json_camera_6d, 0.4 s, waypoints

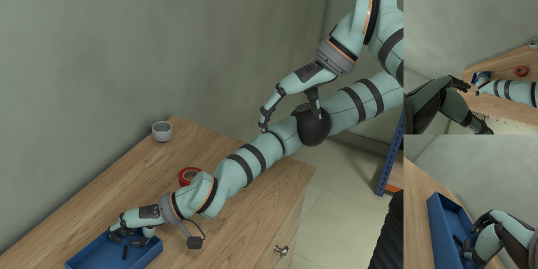R -156 220 871, -44 74 51, -90 -33 -29, 6, tips 15 26 90, 15 53 92, 5 36 62. L 153 -24 738, 0 81 59, 98 -14 18, 81, tips 13 10 103, 18 -89 104, 3 -90 105. Camera 719, 0 -81 -59
{"right": {"position": [-0.156, 0.220, 0.871], "rotation": [0.047, 0.590, -0.806, -0.898, -0.328, -0.293], "gripper": 0.006, "thumb": [0.015, 0.026, 0.090], "index": [0.015, 0.053, 0.092], "middle": [0.005, 0.036, 0.062]}, "left": {"position": [0.153, -0.024, 0.738], "rotation": [-0.222, -0.576, 0.787, 0.975, -0.135, 0.176], "gripper": 0.081, "thumb": [0.013, 0.010, 0.103], "index": [0.018, -0.089, 0.104], "middle": [0.003, -0.090, 0.105]}}

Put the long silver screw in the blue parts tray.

{"right": {"position": [-0.149, 0.197, 0.866], "rotation": [-0.016, 0.590, -0.807, -0.914, -0.336, -0.228], "gripper": 0.009, "thumb": [0.015, 0.024, 0.090], "index": [0.015, 0.055, 0.092], "middle": [0.005, 0.036, 0.062]}, "left": {"position": [0.153, -0.024, 0.738], "rotation": [-0.222, -0.577, 0.786, 0.975, -0.134, 0.177], "gripper": 0.081, "thumb": [0.013, 0.010, 0.103], "index": [0.018, -0.089, 0.104], "middle": [0.003, -0.090, 0.105]}}
